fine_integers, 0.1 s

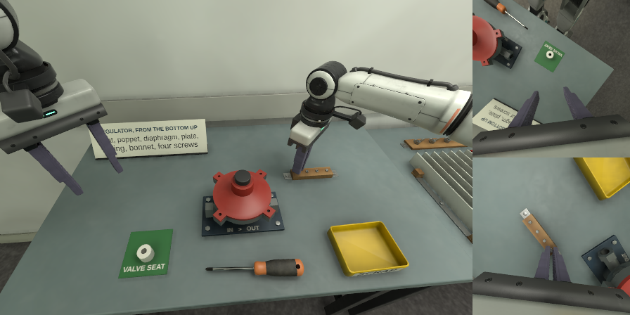R 546 -179 39, 0 0 -100, -76 65 0, 8. L 403 267 177, 0 0 -100, -70 71 0, 64. Base. Head 0 46. Camera 151 0 487, 70 0 -72, 0 -100 0
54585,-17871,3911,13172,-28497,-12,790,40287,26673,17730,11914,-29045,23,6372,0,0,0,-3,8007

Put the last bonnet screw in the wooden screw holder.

54589,-17868,3322,13174,-28496,-10,0,40287,26674,17731,11915,-29045,24,6371,-5,-1,0,-28,7999
